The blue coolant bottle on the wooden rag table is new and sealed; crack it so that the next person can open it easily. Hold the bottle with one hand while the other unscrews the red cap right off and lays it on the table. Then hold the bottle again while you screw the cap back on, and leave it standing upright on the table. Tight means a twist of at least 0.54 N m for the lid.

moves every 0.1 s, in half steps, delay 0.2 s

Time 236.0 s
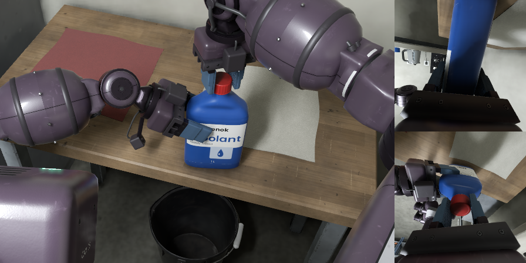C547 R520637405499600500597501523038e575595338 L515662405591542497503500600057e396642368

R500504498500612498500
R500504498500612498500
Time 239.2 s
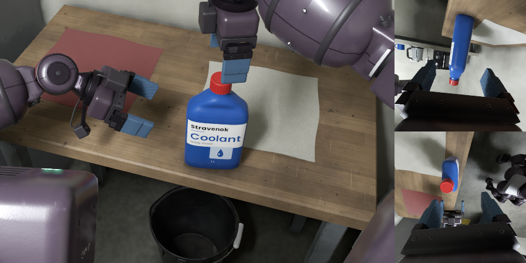C547 R521615393500600501516501401080e580585334 L486656406591542498502500600094e371637362

hold
hold
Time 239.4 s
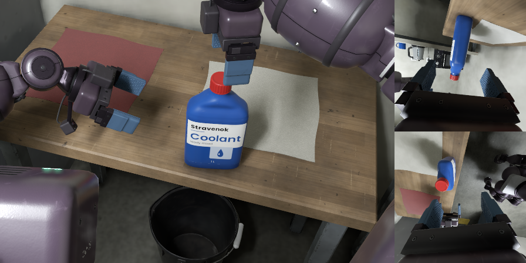C547 R521613390500600500516500401080e582584333 L481654407591542497502501600094e367636360

hold
L500500500
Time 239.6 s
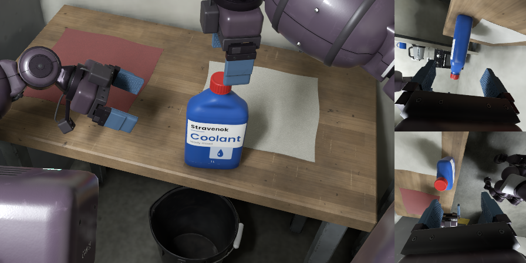C547 R521612389500600500516500401080e582584333 L481653407591542497503501600094e367636360

hold
hold
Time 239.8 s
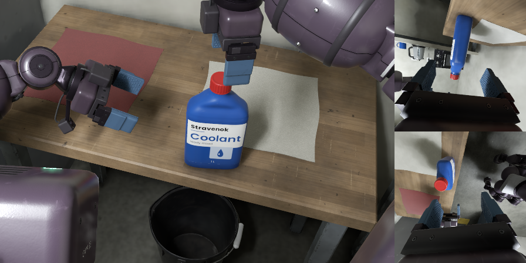C547 R521613390500600500516500401080e582584333 L481653407591542497503501600094e367636360

hold
hold
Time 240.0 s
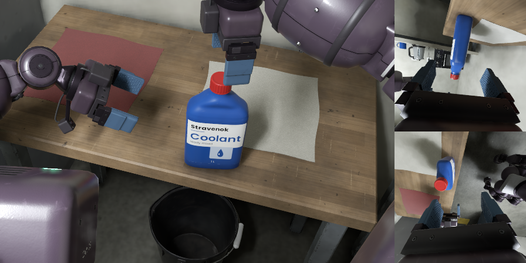C547 R521612389500600500516500401080e582584333 L481653407591542497503501600094e367636360

hold
hold
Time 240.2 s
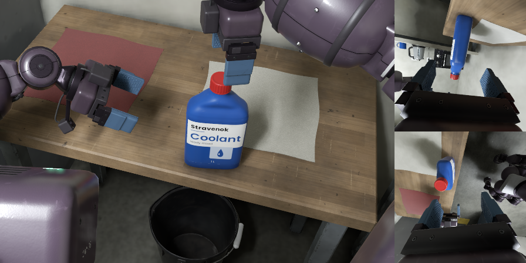C547 R521613390500600500516500401080e582584333 L481654407591542497503501600094e367636360

hold
hold
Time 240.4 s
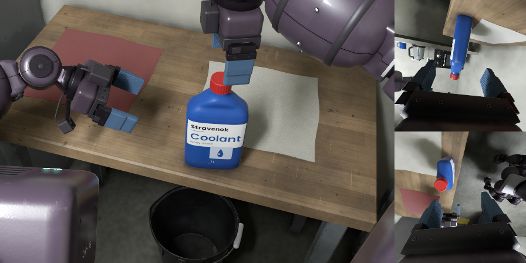C547 R521613390500600500516500401080e582584333 L481653407591542497503501600094e367636360

hold
hold
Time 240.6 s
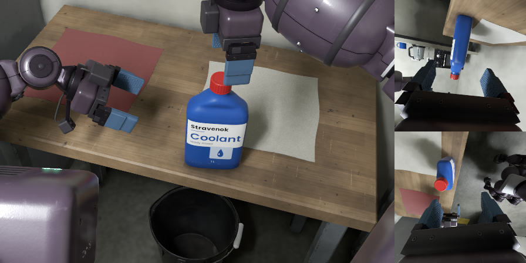C547 R521613390500600500516500401080e582584333 L481653407591542497503501600094e367636360

done
